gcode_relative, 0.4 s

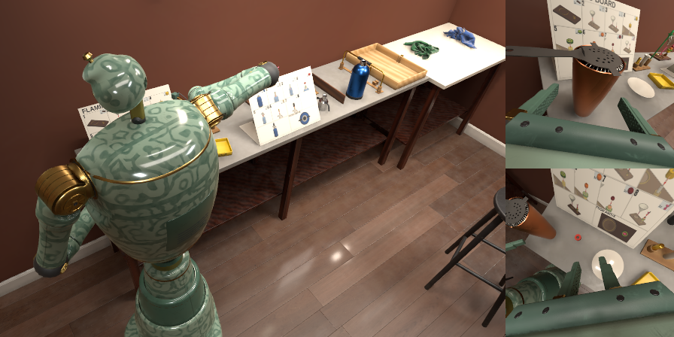R 333 -355 233, 43 25 -87, 50 -87 -1, 34. L 369 -54 129, 66 -65 -38, -70 -72 1, 110. Base. Camera -735 450 1289, 45 -56 -69, -74 -67 6

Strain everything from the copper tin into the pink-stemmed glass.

T1 G91 G1 X0.3 Y-0.4 Z-0.5
T2 G91 G1 X33.9 Y-35.3 Z-23.0
